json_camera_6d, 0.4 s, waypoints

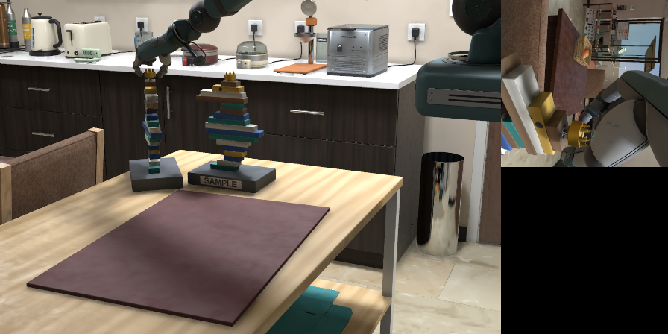R -260 -245 1724, -20 49 84, -97 -2 -22, 21, tips 15 21 124, 15 72 125, 6 43 74. Base. Camera 526, -1 -96 -27
{"arm": {"position": [-0.260, -0.245, 1.724], "rotation": [0.094, 0.869, -0.486, -0.974, -0.020, -0.225], "gripper": 0.021, "thumb": [0.015, 0.021, 0.124], "index": [0.015, 0.072, 0.125], "middle": [0.006, 0.043, 0.074]}, "base": [0.000, 0.000, 0.000]}

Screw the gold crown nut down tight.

{"arm": {"position": [-0.260, -0.245, 1.724], "rotation": [0.092, 0.868, -0.488, -0.975, -0.020, -0.220], "gripper": 0.000, "thumb": [0.016, 0.031, 0.123], "index": [0.016, 0.062, 0.124], "middle": [0.006, 0.043, 0.073]}, "base": [0.000, 0.000, 0.000]}
